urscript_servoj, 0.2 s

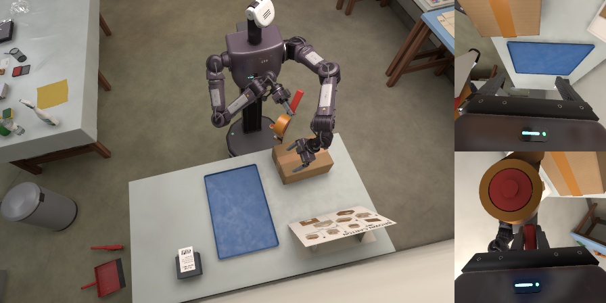R joints 47 8 -59 130 -15 -95 18, 440 108 402, 85 36 -37, -52 57 -64, 22. L joints 106 17 -108 47 -67 50 41, 654 62 311, -1 -57 -82, 100 -2 0, 110. Torso joints 782. Base. Camera 1147 -225 1492, -46 -2 -89, 16 98 -10
servoj([0.8178, 0.1468, -1.0318, 2.2726, -0.2547, -1.6559, 0.3203]) # right
rq_move(204) # right
servoj([1.8493, 0.2896, -1.8814, 0.8221, -1.1772, 0.8640, 0.7098]) # left
rq_move(0) # left
set_torso([0.782])
set_base([0.000, 0.000, 0.0000])

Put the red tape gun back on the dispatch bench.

servoj([0.8239, 0.1489, -1.0349, 2.2724, -0.2570, -1.6565, 0.3216]) # right
rq_move(255) # right
servoj([1.8490, 0.2883, -1.8830, 0.8198, -1.1769, 0.8657, 0.7090]) # left
set_base([0.010, -0.061, 0.0591])
